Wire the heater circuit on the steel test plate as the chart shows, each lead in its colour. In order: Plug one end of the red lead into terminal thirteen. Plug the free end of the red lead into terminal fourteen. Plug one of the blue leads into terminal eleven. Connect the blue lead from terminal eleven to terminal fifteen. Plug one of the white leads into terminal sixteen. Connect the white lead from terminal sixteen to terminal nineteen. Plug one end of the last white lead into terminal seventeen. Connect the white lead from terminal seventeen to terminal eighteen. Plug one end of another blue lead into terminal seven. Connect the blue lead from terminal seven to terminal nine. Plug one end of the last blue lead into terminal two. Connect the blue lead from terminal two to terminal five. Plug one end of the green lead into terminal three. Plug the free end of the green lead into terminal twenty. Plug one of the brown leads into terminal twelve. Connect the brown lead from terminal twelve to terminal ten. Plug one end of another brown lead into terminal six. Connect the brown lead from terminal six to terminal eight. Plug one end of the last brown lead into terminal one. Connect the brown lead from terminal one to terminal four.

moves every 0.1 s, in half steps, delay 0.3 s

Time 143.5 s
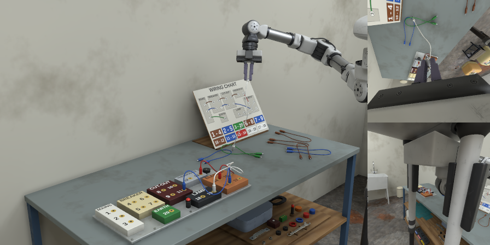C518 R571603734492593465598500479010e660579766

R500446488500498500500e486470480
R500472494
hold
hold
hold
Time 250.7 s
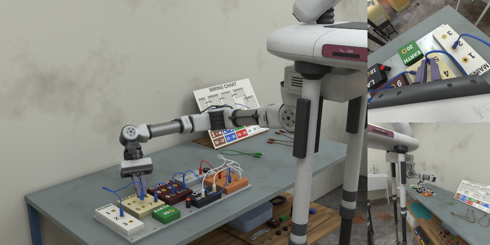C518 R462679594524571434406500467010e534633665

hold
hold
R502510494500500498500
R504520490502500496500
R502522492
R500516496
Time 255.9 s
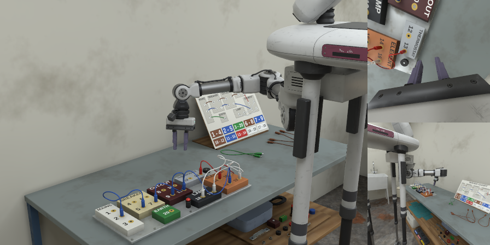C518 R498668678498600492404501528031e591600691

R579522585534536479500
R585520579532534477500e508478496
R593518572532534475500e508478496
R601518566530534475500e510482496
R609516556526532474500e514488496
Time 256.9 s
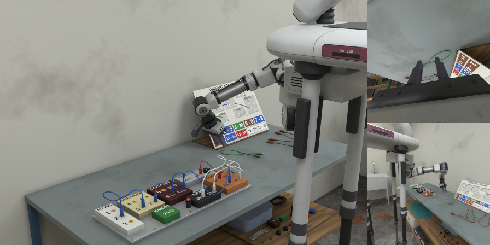C518 R547678717546582535439500579031e601590689

R574522519510518482500
R548522513506512488500
R522514506e494506502
R506506502
hold
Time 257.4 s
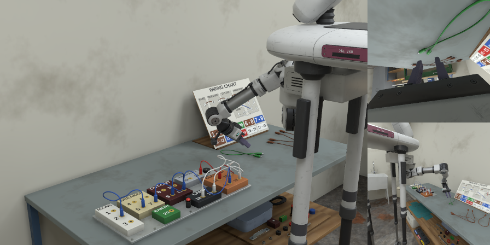C518 R572682725568566532458500591031e605594690

R498500498500500500500
R502502502
R518506512
R538512523
R553520531
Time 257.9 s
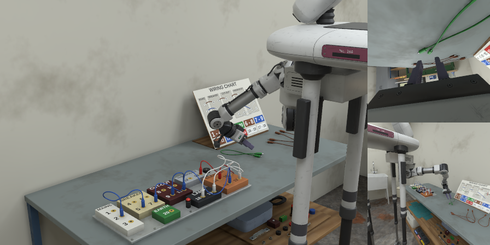C518 R574684725570564531459500591031e604593690

R557528533
R540538523
R516540510
R502534500e494518504
R500524500e496510502
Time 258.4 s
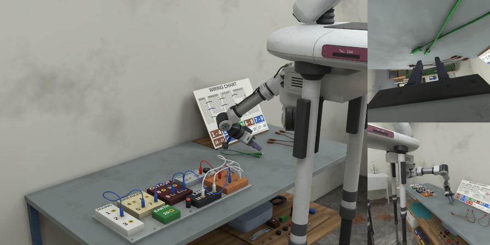C518 R585690732570565531459500591031e611597689

R500512500e494504502
hold
R500504498498500502500
hold
R500504500498500500469
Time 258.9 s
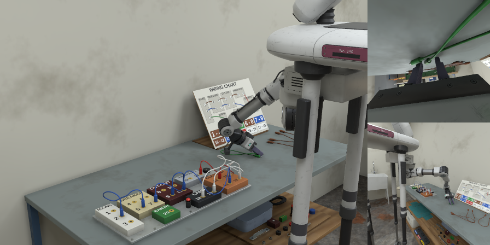C518 R586695733570564532459500591031e610599690

hold
R500502498
hold
hold
R502502498
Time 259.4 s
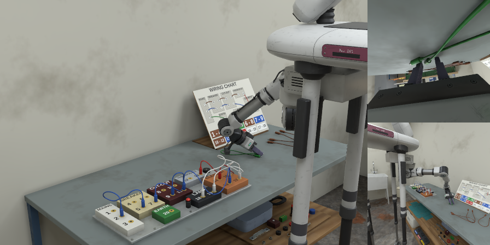C518 R586695733570564531459500591032e610599690

hold
hold
hold
hold
R502480500
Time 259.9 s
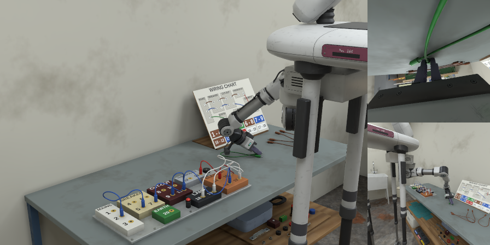C518 R585695733570565531459500591010e610599690

R496456496
R468440477498502506500
R437440451496506510500
R413446435496508512500e470472499
R401452424496508512500e458476501
R397454420494508512500e456482501
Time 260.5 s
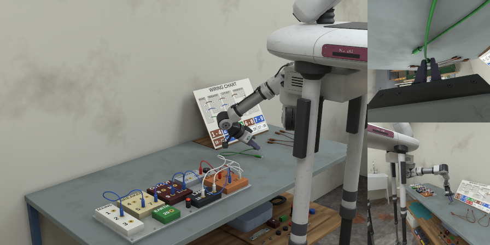C518 R579684728567568529461500592010e611593689

R397458418494508514500e454492503
R395458420494510514500e450496503
R395460418494510514500e444494501
R393462418494508516500e440496499
R393460420496508516500e438496497
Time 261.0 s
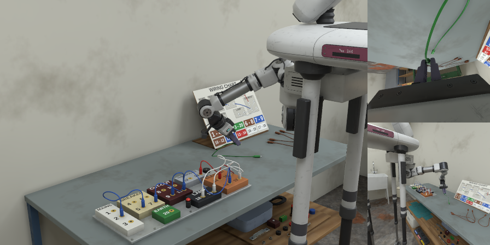C518 R553672707561577521467500594010e599589689

R393460424496510516500e432498495
R391462426494510516500e428502493
R385464430494510516500e422502489
R381466438496510516500e418500483
R377468446496510518500e416502479
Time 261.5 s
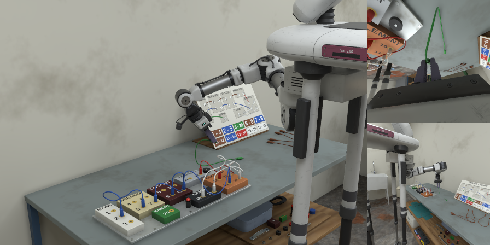C518 R524662686551585513475500597010e582588688

R375470454496510520500e418504475
R371474468498510520500
R366478482498510520500
R364484502498510522500
R364490520500512522500e415518453
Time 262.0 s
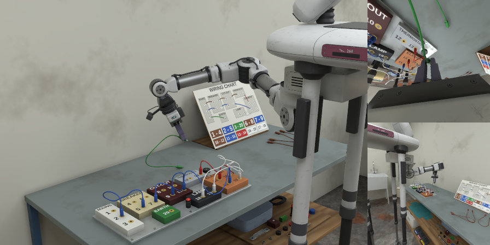C518 R492653672537593506484500599010e559589682

R365498532500512522500e411518442
R366504528500512524500e409526434
R368508502502512524500e409526422
R372510470504512524500
R387510434504512524500
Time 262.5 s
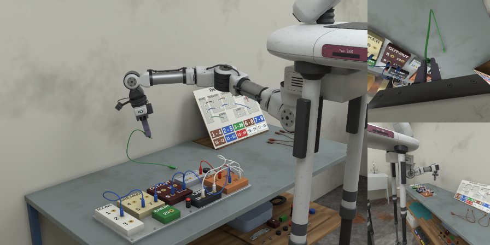C518 R456651675519598500495501600010e535595668

R404508408504512522500
R420508393502510520500e467502453
R432508383502508518500e473496460
R444508375502506516500
R452506371502506514500
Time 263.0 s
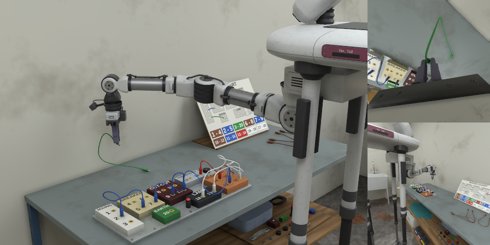C518 R428653656499600500505500600010e518600649

R460506369502508514500
R466508369502508516500e483494466
R476508368502508518500e488490474
R486506368502510518500e492490476
R504506368502512520500e496484486
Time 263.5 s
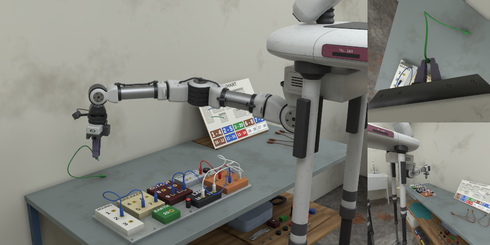C518 R416655622486599502512500599010e513599639

R522508372504512524500e502476496
R546506385506514526500e510464506
R570506399506514528500e514460512
R593504420506516528500e520452518
R609510436506516526500e520454514
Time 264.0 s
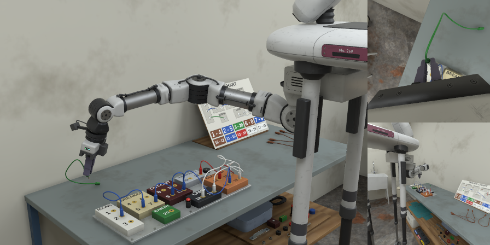C518 R420657589467594508522499597010e513594636

R613524446508514524500e510464498
R607544452510514522500e496484480
R587568461508512518500e483512470
R565582471506510514500e477534470
R536576485502506508500e478540474
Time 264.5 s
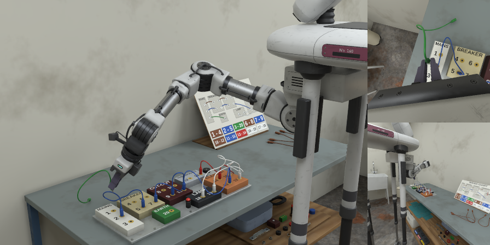C518 R446663572447582520535500594010e516584637

R516558492
R504530498
R502510500500500500500
hold
R500500500
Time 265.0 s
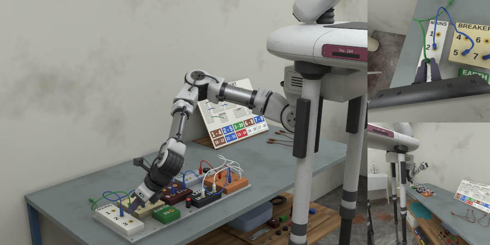C518 R455679569442578524539500592010e511592632

hold
R500502500
R498512502
R496522504
R498522504
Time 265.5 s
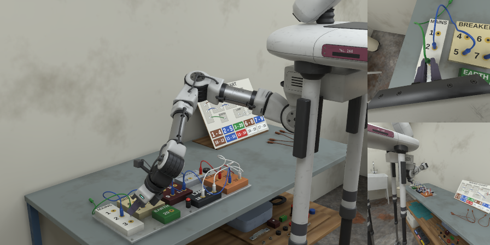C518 R456679569442578524539500592010e511592632

R500518502
R500516500
R498520500e496508492
R498526500500500498500
R498534502
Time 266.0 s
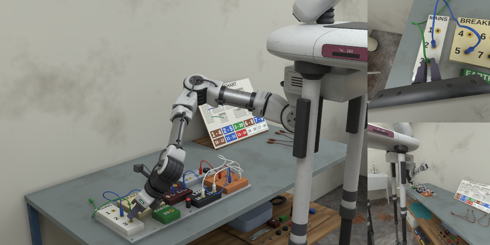C518 R455684569442578524539500592010e511596632

R498532502498500496500
hold
R498518500
R498512500498500496500
R500506500500500498500
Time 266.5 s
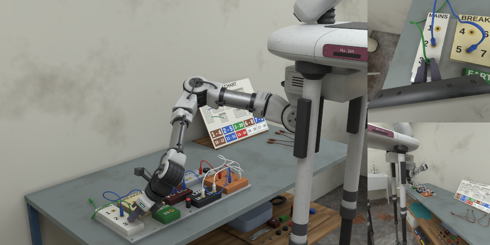C518 R455686569442577525540500592010e510597631

R500500500
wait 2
R500500500500498500516
hold
R500500500500500500500
hold
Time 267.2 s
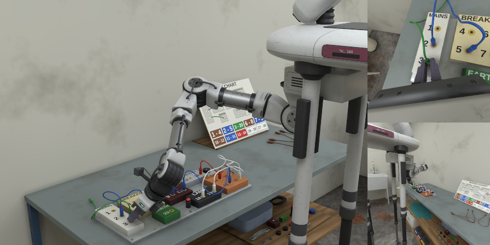C518 R455686569442578525540500592010e510597631

hold
hold
hold
hold
R512482494e502482498
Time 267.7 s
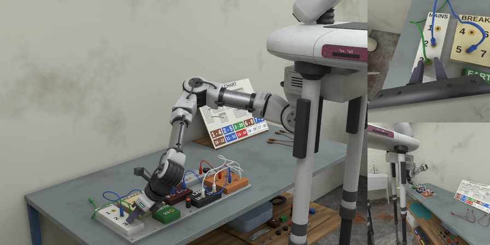C518 R455686569442578525539500592026e510597631

R528460488e506468500
R546436479e510454500
R556420475498498498500e514448500
R554410481496490494500e523456530
R542410497496478488500e535472563
R514430518494462480500
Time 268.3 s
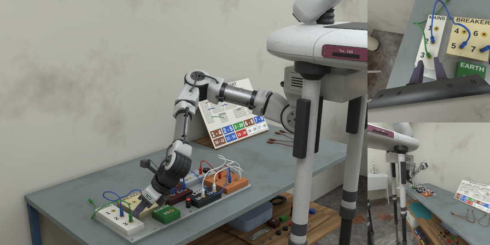C518 R464674565442578524539500592026e512588631

R485452536494450472500
R469468545497446470500
R467474547499446470500
R465480547503446468500
R465484547505444468500
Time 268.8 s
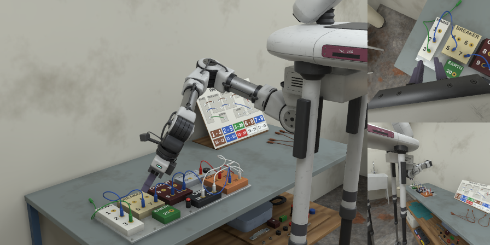C518 R466658570454589503505499600026e524583651

R467488545509444470500
R467490547510444472500e484518490
R467494545514444472500e474512474
R467498545518444472500e467510459
R467502543520444474500e465510451
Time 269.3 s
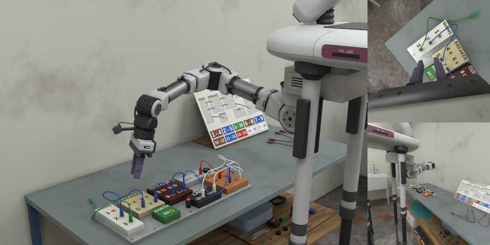C518 R457653582483598492457500590026e526589657

R465502545522444478500
R467502545526444480500
R467504545528444482500
R467508543530444487500
R465512543530444489500e479496452
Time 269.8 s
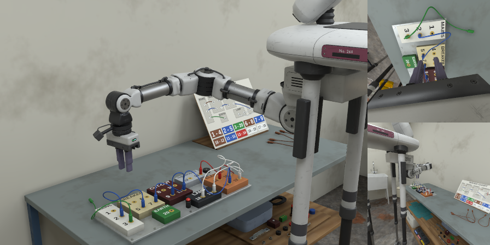C518 R448652594506599508418501558026e517592644

R465518543532444493500
R465522543532444495500
R467530543532444499500
R467536543532444503500e500500500
R467546541532444505500e502502506
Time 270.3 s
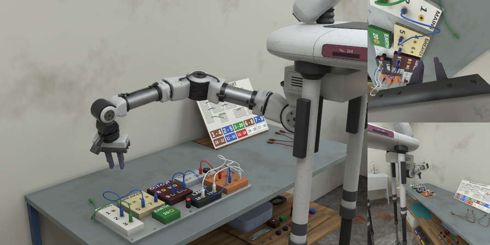C518 R439656605505592538401501511026e512592633

R467558539530448507500e502510510
R473576534524456508500e500524514
R480586526518466508500e500530512
R490578514510478504500
R496558506506490502500
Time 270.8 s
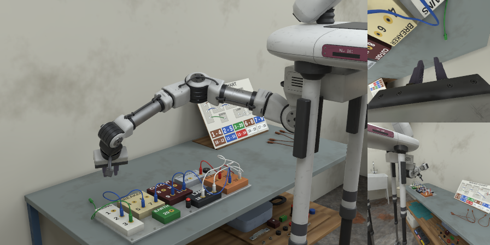C518 R431670616478579558406500465026e512595635

R500530502
R500510500
hold
hold
R482504504502500502500
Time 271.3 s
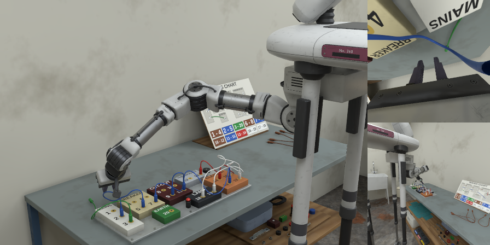C518 R429682618471575560410501456026e511601635

R462510507504502502500
R442518511508502504500
R432524515512502504500
R436530513512500504500
R448534511508500504500
R470536505504500504500
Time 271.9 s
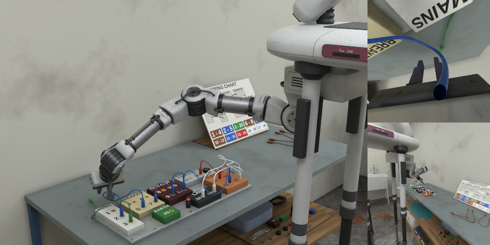C518 R420685620470572563410500457026e507609626

R490534502
R498528500e498514486
R500520500
R500510500
hold
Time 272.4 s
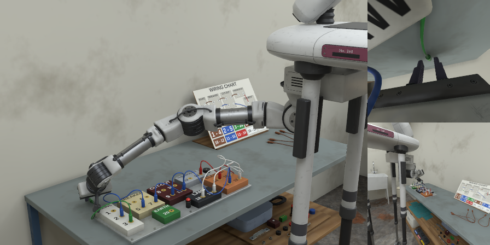C518 R411693622469568566410500457026e506619617

hold
R500506500500500498474
R500504500
R500502500
hold
hold
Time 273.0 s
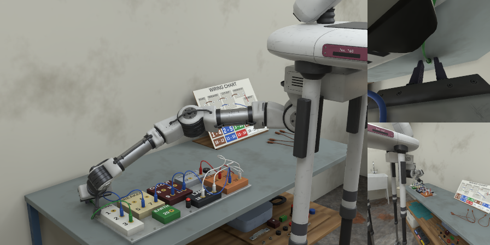C518 R411694622468567567410500457026e506619616

hold
hold
hold
R500480500
R502458500498502500500
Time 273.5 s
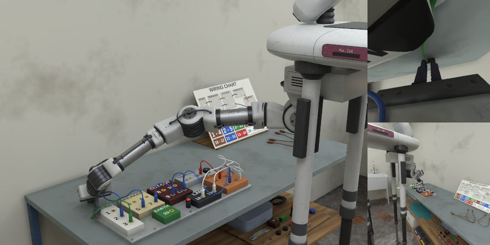C518 R411694622468568567410500457010e506619616

R512434496492514498500
R526424488486528494500
R538424481480542492500
R546430479474550494500e498462490
R550436477472552496500
R550438477472554498500
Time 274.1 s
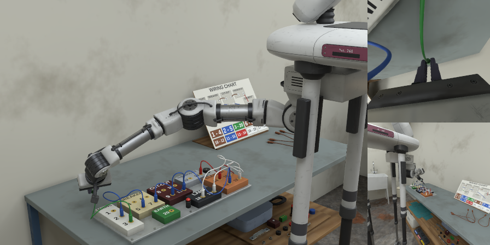C518 R415680620479573565405500469010e506611618

R552444477470554499500
R552448477470554503500
R552454477472554508500
R550460477472556510500e523474562
R552468477472556512500e529474572
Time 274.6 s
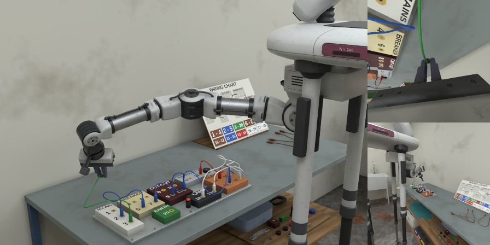C518 R428664614507588547401500516010e507602623

R552472475474556514500e539478581
R552478475476556518500e543482585
R552482475476554520500
R552486475478554522500
R552488473480556524500
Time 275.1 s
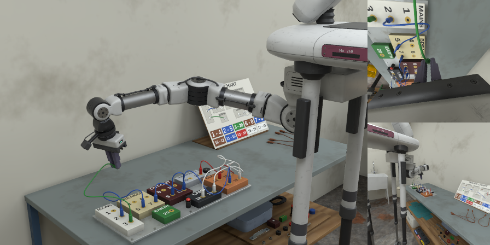C518 R442655608513597518421499561010e515596642

R552490473484556524500e557486569
R552492473486554526500e557480561
R552494473488554528500e553480551
R550498473492554528500e549474541
R550502473494554528500
